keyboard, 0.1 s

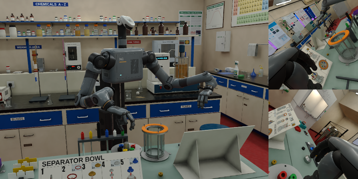R -47 443 1183, 25 95 -20, 84 -32 -45, 46, tips 17 16 123, 26 78 124, 6 78 125, -13 40 67. L 463 448 1595, -19 94 -29, 51 35 79, 33, tips 17 -22 123, 26 -71 124, 6 -71 124, -13 -40 67. Base. Camera 730, 0 20 98, 100 2 0

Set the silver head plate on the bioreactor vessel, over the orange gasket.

R> a1 f1 w3 i1
